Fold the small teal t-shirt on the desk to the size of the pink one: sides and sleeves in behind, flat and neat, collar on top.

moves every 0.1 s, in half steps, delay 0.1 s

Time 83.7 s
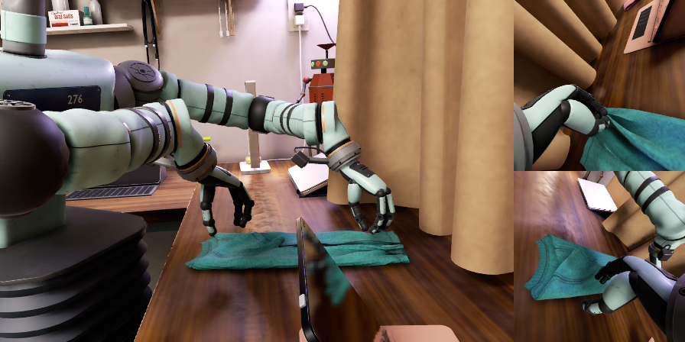C512 R481557421500600500578500563037t513516604i518564605m504567605e446510333 L543564428500600500417500557006t513469603i518452604m503449605e501520512

R476494458497522503500t499498500i500501500m500498500 L488500492498466496500t500499500i500500501m500501500
R476494458497522500500i500500501m500498500 L490502493498466496500t501493498i500504499m500503500
R478496460499520499500i500501501 L489504495500468494500t500501500i500501500m500500501
R479498461500520500500t500499500m500499500 L489504495500470494500t500496499i500504499m500501500
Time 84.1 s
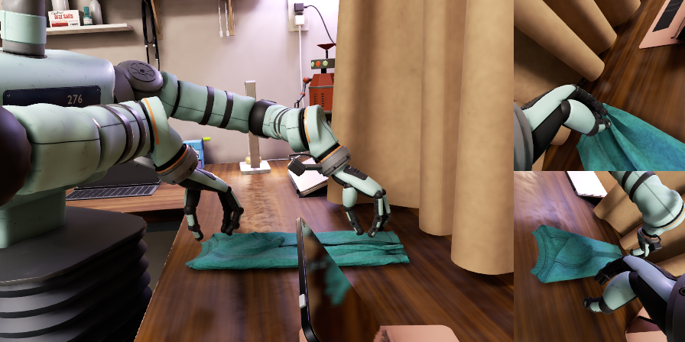C512 R477557412500600499587501549036t512515604i518564606m504565605e441508327 L541565427503600500406503534003t513467603i518453604m503450605e501523508

R479498464500522500500 L490504493500470494500t499504502i500498501
R481498465500522500500t500501500i500499499m500498500 L491504495500470494500t500499500i500501499m500501499
R481500465500520500500t500504500i500496499m500499500 L491504495498472496500t500502501i500498501m500502500
R481500468500518500500t500502500i500499499m500499500 L491504495498474496500t500498500i500502500m500501500
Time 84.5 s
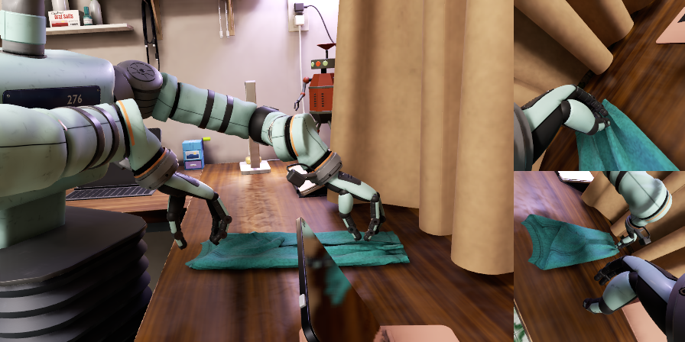C512 R473557404500600500594501534035t512515604i518563605m504563605e437507322 L540567425507600500401507511004t513468604i518453604m503451605e502526502

R481500471500516500500t500504500i500497500 L490506496500476494500t500501501i500499501
R482500472500516500500t500500501i500500501m500499500 L491506497500476494500t500497499i500502499
R485500475500516500500t500503500i500499500 L493504496500478497500t500493497i500504498m500503499
R487498479499514499500t500499500i500501500e488492489 L493502496500482497500t500501500i500500501m500501500
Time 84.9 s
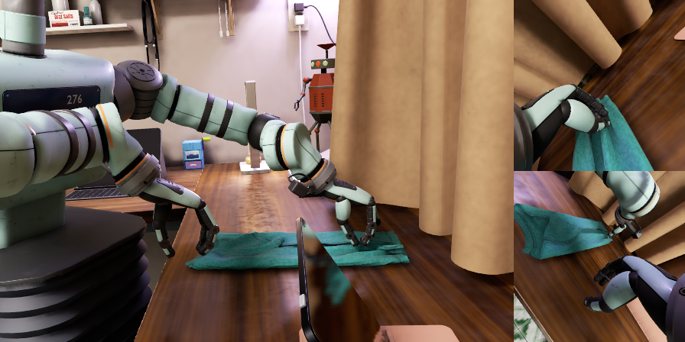C512 R469557397500600500598500522031t513518605i518561605m504562605e432507318 L538569425511599501401511492002t513467604i518454605m504452605e501530496

R490498488e494492495 L496500499500490497500i500498501
R496498499500502500500
R499498501 Lm500500501
hold
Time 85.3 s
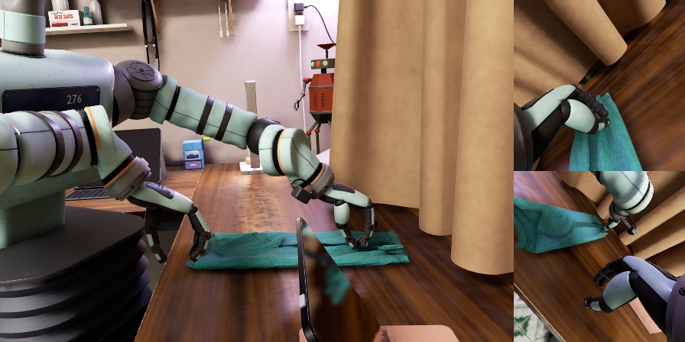C512 R467558395500600500599500517031t512517604i518561605m504562605e432506318 L538569424512599502402512486003t513468604i518453605m503453605e501531495

hold
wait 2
R497498503
hold
hold
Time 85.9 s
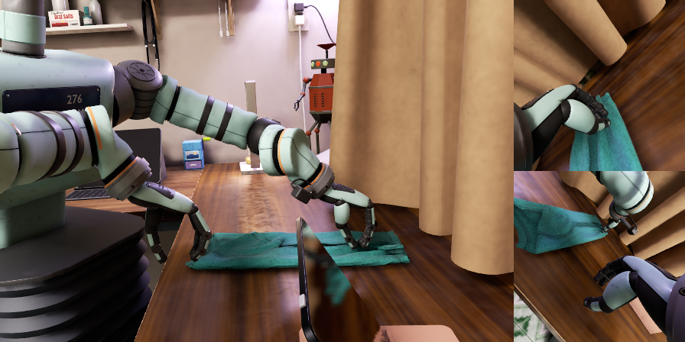C512 R467558395500600500599500517032t512517604i518562605m504562605e432506318 L538569424512599502402512486003t513468604i518453605m503453606e501531495

hold
L501506501500498500500
L504516501500496500500
L504520501499496499500
L504518501499496499500
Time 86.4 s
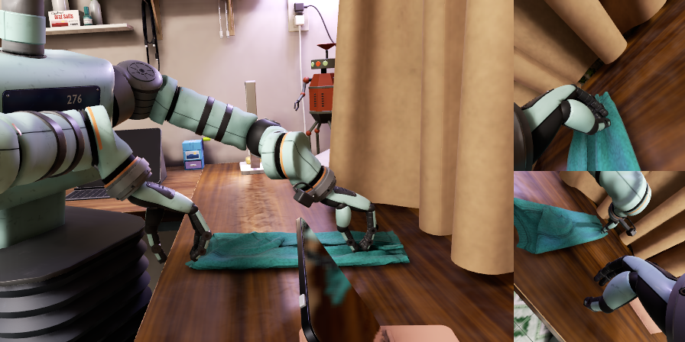C512 R467558395500600500599500517032t512517604i518562605m504562605e432506318 L539572424512599502402512484003t513468604i518453605m503453606e501532495

L503510500
L499506499e503498494
L497504500
L499502501t500503501i500498500m500497500
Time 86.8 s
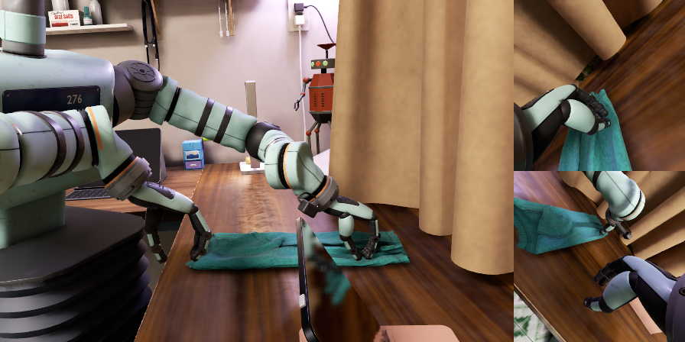C512 R467558395500600500599500517032t512517604i518562605m504562605e432506318 L540575424512599502402512483003t513469604i518453605m503453606e501533494

L501500501500498500500
L501498501t500504500i500497500m500497500
L501498501t500506500i500496500m500495500
L504498501t500505500i500498500m500496500
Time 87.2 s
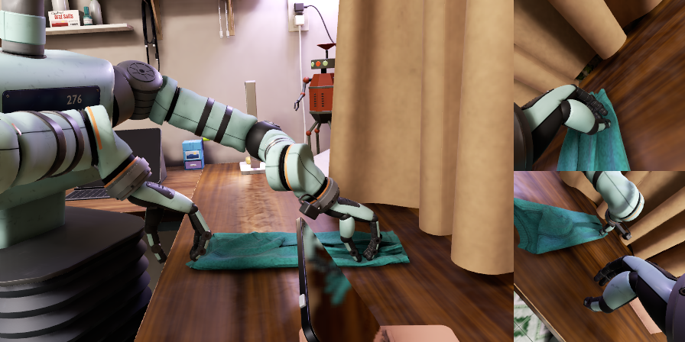C512 R467558395500600500599500517032t512517604i518562605m504562605e432506318 L540576424512599502402512482008t513471604i518450605m503451605e501533494

L504498501t500508500i500496500m500493500
L503498503t500507500
L503498503t500509500i500494500m500494500
L504498501500498500500t500508500m500498500
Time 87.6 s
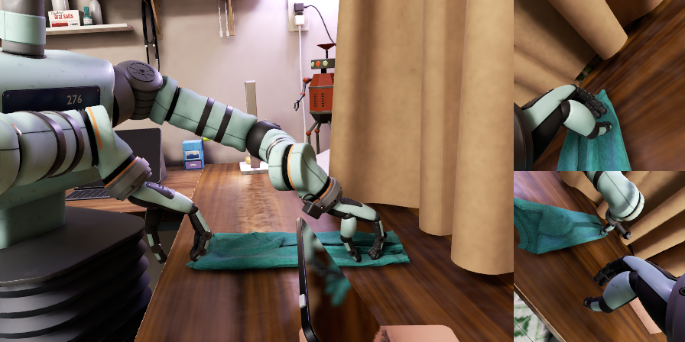C512 R467558395500600500599500517032t512517604i518562605m504562605e432506318 L541575425512599502402512482019t513476604i518447605m503444605e501532494

L504498501t500510500i500494500m500497500
L503498503t500510500i500495500m500497500
L503498503500500503500t501511500i500493500m500496500
L504498501499498504500t500510500m500496500
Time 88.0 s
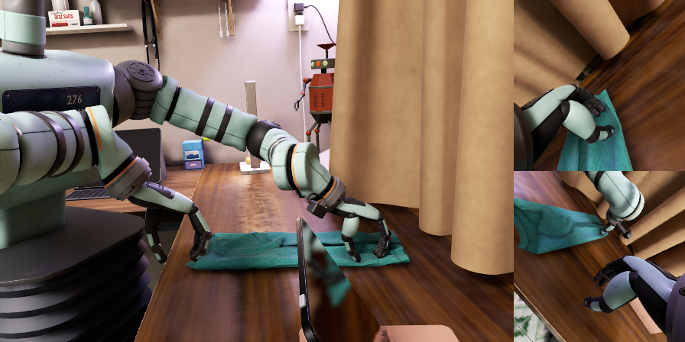C512 R467558395500600500599500517032t512517604i518562605m504562605e432506318 L543575425511599502402511481031t513484603i518441605m503440605e501532494

L504498501t500509500i500495500m500496500
L503498503500496503500t500508500i500495500m500495500
L503498503t501508500i500494500m500495500
L503498503499496501500t500508500i500492500m500495500
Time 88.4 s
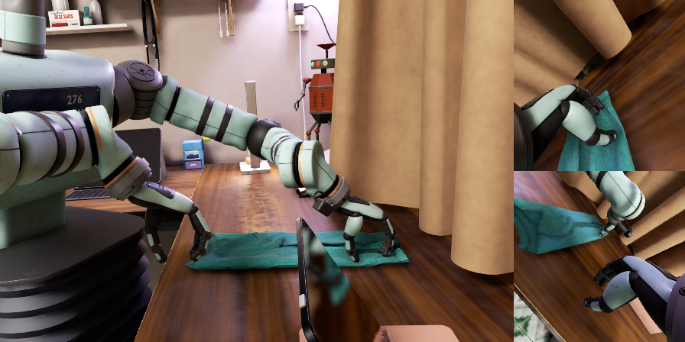C512 R467558395500600500599500517032t512517604i518562605m504562605e432506318 L544575425508600502403508479044t513491603i518435605m503435605e501532493

L503496503499496501500t500507500i500493500m500496500
L503498503500496500500t500508500i500495500m500495500
L503498503500496500500t501506500i500498500
L503496503500496500500t501507500i500497500m500494500
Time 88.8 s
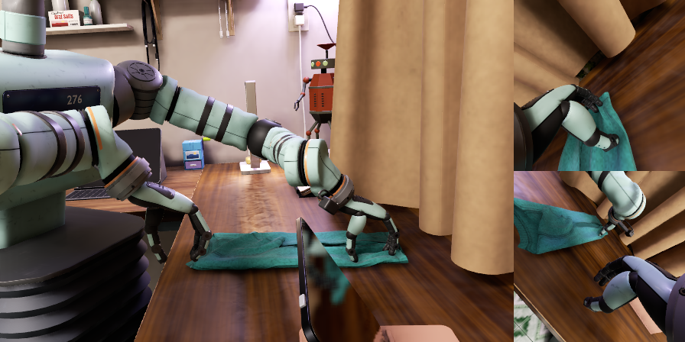C512 R467558395500600500599500517032t512517604i518562605m504562605e432506318 L545575426507600502403507476056t513497604i518428605m503430605e501532493

L503498503500494500500
L504498504500494500500t500505500i500496500m500495500
L504498504500494500500i500496500m500496500
L502498504499492501500t500504500i500495500m500495500
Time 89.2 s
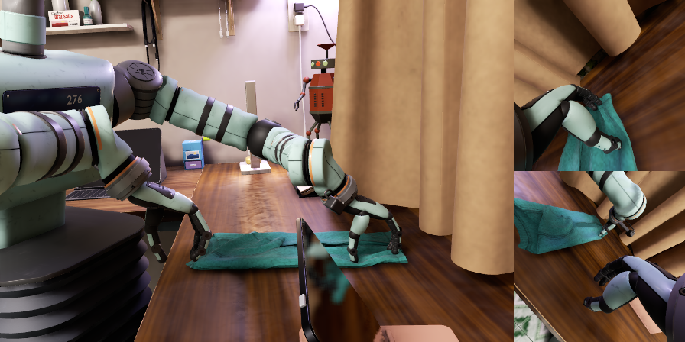C512 R467558395500600500599500517032t512517604i518562605m504562605e432506318 L546575427506600502404507472065t513502604i518425605m503425605e501532492

L502496504499492501500i499494500m500494500
L503498506500492500500t501503500i499494500m500495500
L503498506500492500500t501504500i500495500m500496500
L502496504500492500500i500498500m500497500
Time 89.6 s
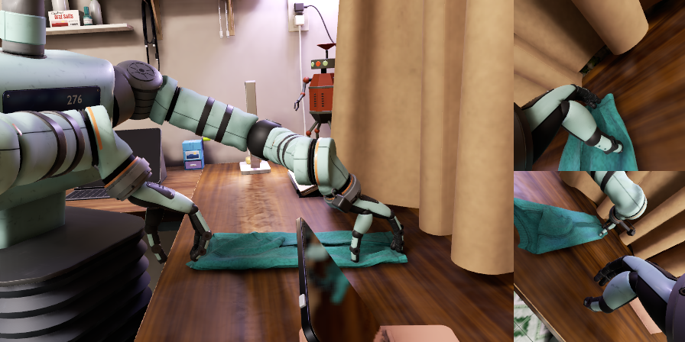C512 R467558395500600500599500517032t512517604i518562605m504562605e432506318 L547576428505600502406506466075t513506604i517418605m503419605e501532491

L502496504500490500500t501503499i500498500m500496500
L502498507500490500500t500503499i500498500m500496500
L502498507500490500500t500504498i500497500m500496500
L502496507500488500500t500501499i500499500m500498500
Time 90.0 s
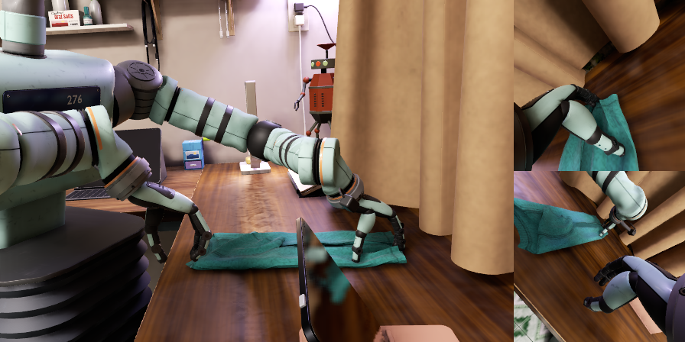C512 R467558395500600500599500517032t512517604i518562605m504562605e432506318 L548576429505600502409505460081t513510603i518414605m503415605e501532490

L499496507500486500500i500499500m500498500
L496496507500484500500t500498500
L495496506500484500500t500498501
L495498506500486500500
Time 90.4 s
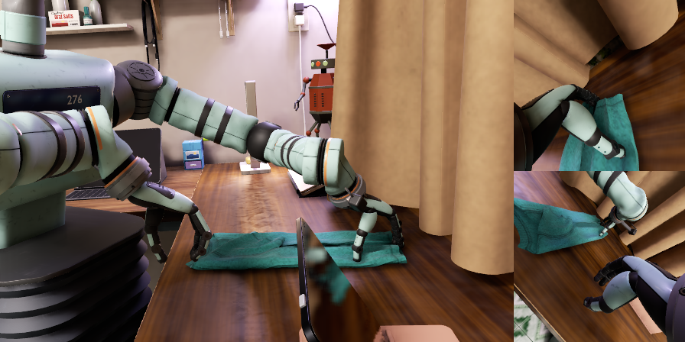C512 R467558395500600500599500517032t512517604i518562605m504562605e432506318 L548575430504600502414505450081t513510602i518413605m503413605e501533488

L495498506500486500500
L496494504501488499500t500499501e502496489
L497484503
L496476502500498500500
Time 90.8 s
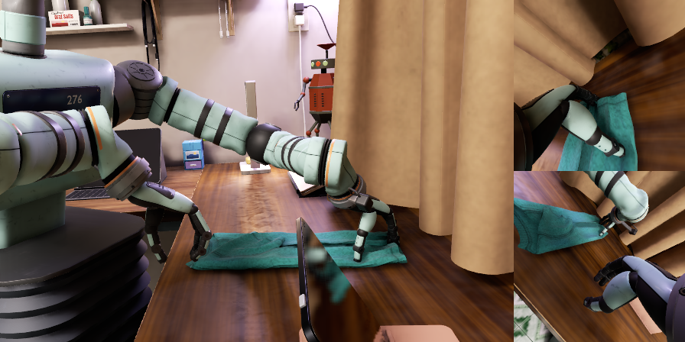C512 R467558395500600500599500517032t512517604i518562605m504562605e432506318 L548575431504600503419505442081t513509603i518413605m503412605e501532487

L496470502
L499468501
L497468500
L497472500
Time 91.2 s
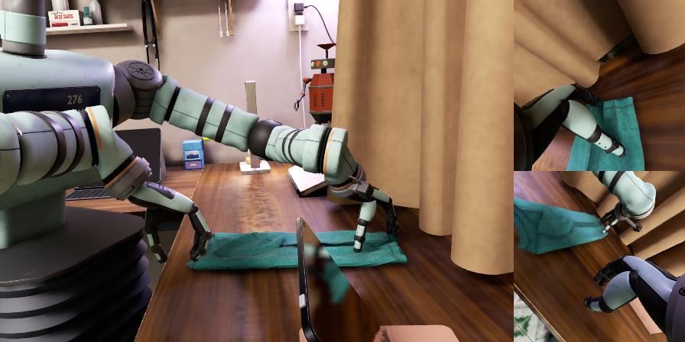C512 R467558395500600500599500517032t512517604i518562605m504562605e432506318 L548569431504600502419505441081t513509604i518413605m503412605e502530487

L497482500
hold
hold
hold
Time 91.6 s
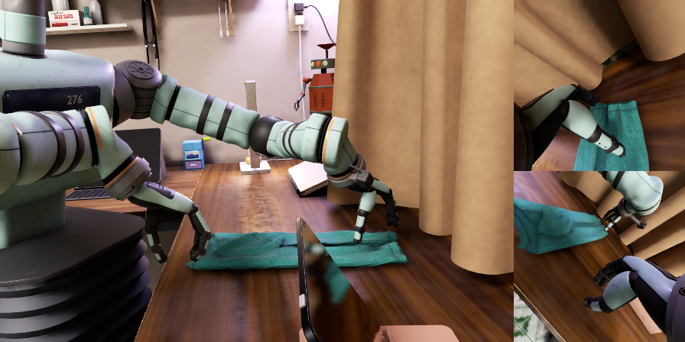C512 R467558395500600500599500517032t512517604i518562605m504562605e432506318 L548567431504600503419505441081t513509604i518413605m503412605e503529487

R499498499 L489492500500508500500t500499500i500501500m500501500
Rm500501500 L477486501499518501500t500497501i500503501m500503500
R499498499m500499500 L470484500500522503500t500494501m500502500
R499498499 L470484500501524501500t500489502i500505501m500503500
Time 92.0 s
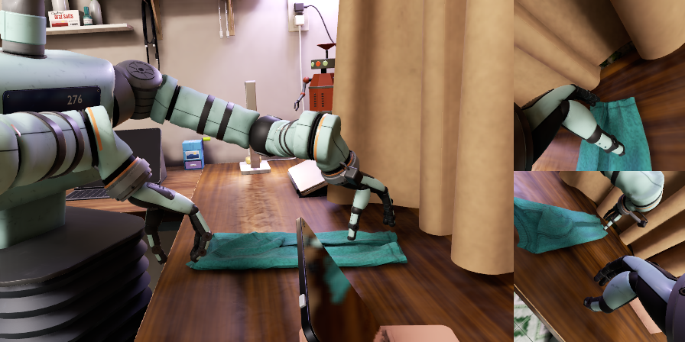C512 R468558395500600500599500517032t512517604i518562605m504562605e431506317 L544565431503600502413504451079t513506605i518415605m503414605e502529491

R500500497 L469484498499526501500t500498500i500502500m500501500
R500500497m500501500 L466484498499528501500t500493501i500504501m500504500
R500498497i500499500m500500501 L462484497500530503500t500502499i500499499m500503500
R501498496i501500500m500501500 L462482497500530503500t500499499i500503499m500505500
